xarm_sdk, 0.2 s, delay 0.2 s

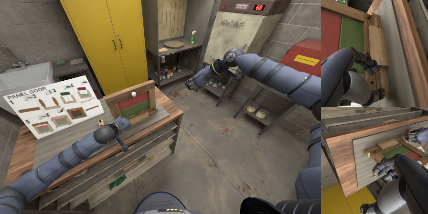R 656 -249 326, 84 17 -51, -49 63 -60, 69, tips 15 5 125, 21 89 125, 4 88 125, -13 89 122, -27 91 109. L 510 188 104, 34 33 -88, -77 64 -5, 34, tips 15 -22 124, 24 -71 125, 6 -71 125, -10 -40 66, -21 -39 60. Base. Head -5 46. Camera 130 -7 671, 69 -6 -72, -9 -100 0
right.set_servo_cartesian([656.1, -249.4, 326.5, -130.3, 38.1, -106.4])
right.set_gripper_position(607)
right.move_thumb(14.7, 5.0, 124.6)
right.move_index(21.0, 88.7, 125.4)
right.move_middle(4.0, 88.4, 125.1)
right.move_ring(-12.7, 88.8, 121.7)
right.move_little(-27.3, 91.2, 108.5)
left.set_servo_cartesian([509.7, 187.9, 104.1, -176.5, 27.7, -128.3])
left.set_gripper_position(297)
left.move_thumb(15.1, -22.5, 124.3)
left.move_index(23.8, -70.9, 125.1)
left.move_middle(6.3, -71.2, 125.0)
left.move_ring(-9.8, -40.4, 66.4)
left.move_little(-21.3, -39.1, 59.8)
base.move(0.0, 0.0, 0.0)
head.move(-4.9, 46.0)

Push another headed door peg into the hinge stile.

right.set_servo_cartesian([656.2, -249.5, 326.4, -130.3, 38.1, -106.4])
right.set_gripper_position(603)
right.move_thumb(14.8, 4.5, 124.6)
right.move_index(21.0, 88.5, 125.4)
right.move_middle(4.0, 88.2, 125.2)
right.move_ring(-12.8, 89.3, 121.7)
right.move_little(-27.4, 91.9, 108.1)
left.set_servo_cartesian([485.4, 250.7, 110.8, -176.1, 12.9, -120.3])
left.set_gripper_position(298)
left.move_thumb(14.9, -22.4, 124.3)
left.move_middle(6.3, -71.0, 125.1)
left.move_ring(-9.8, -40.4, 66.7)
left.move_little(-21.2, -39.1, 60.1)
